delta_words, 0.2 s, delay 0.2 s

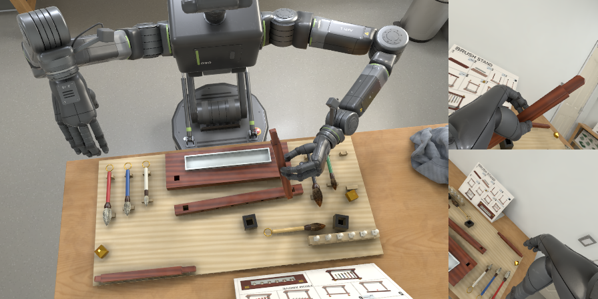R -290 674 360, 0 100 0, 28 0 -96, 96, tips 15 -12 123, 21 106 124, 4 106 125, -13 107 122, -28 104 102. L 148 862 335, -95 21 -23, -15 33 93, 17, tips 15 -29 124, 24 -61 125, 6 -61 125, -11 -43 56, -22 -41 51. Base. Camera 1090, -1 91 41, 100 2 0

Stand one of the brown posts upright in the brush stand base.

R down 1 tipaway 0 L right 23 down 20 away 61 tipaway 14 cw 5 tipleft 13 close 15t502478493i499510496m500510496r500500500l500500500 B500500500
